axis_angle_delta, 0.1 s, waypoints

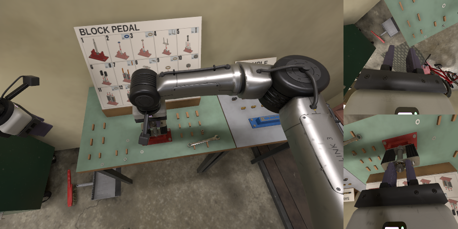R 471 21 142, 0 0 -100, 2 100 0, 24. L 471 346 202, 13 -11 -99, -65 -76 0, 31. Base. Head -8 60. Camera 226 -10 605, 49 -7 -87, -14 -99 0

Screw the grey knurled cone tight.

right position: 0.0 0.0 0.1; rotation: 0.01 -0.01 1.00 17.4
left position: 0.0 -0.1 0.0
base: 0.0 0.0 0.1
